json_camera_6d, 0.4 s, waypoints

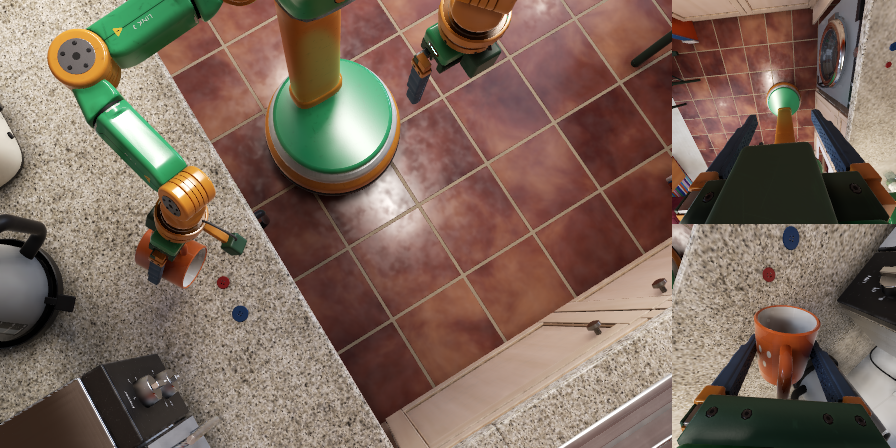R -258 50 974, -32 39 86, -42 76 -50, 70. L 135 -183 777, 0 15 99, -85 52 -8, 80. Camera 1972, 0 -15 -99
{"right": {"position": [-0.258, 0.050, 0.974], "rotation": [0.850, 0.520, 0.087, -0.415, 0.762, -0.497], "gripper": 0.070}, "left": {"position": [0.135, -0.183, 0.777], "rotation": [0.522, 0.844, -0.123, -0.853, 0.516, -0.078], "gripper": 0.080}}

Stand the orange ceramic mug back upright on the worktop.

{"right": {"position": [-0.244, 0.037, 0.977], "rotation": [0.832, 0.386, -0.399, -0.537, 0.739, -0.407], "gripper": 0.060}, "left": {"position": [0.135, -0.183, 0.777], "rotation": [0.522, 0.844, -0.126, -0.853, 0.516, -0.079], "gripper": 0.080}}
